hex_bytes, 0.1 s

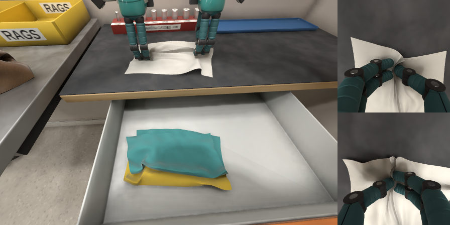R 93 175 348, 1 100 -2, 7 -2 -100, 0, tips 0 -8 143, 12 6 145, -12 7 145. L -73 174 322, 1 100 -1, -5 1 100, 0, tips 0 9 143, 12 -8 145, -12 -7 145. Base. Head -4 56. Camera 1030, 0 83 56, 100 0 0

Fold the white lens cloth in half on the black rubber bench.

8008007F9800800800F9A80080080080080080080080C8067FA7FC7F7800800800F5E800800800800800800800800800800800800800800
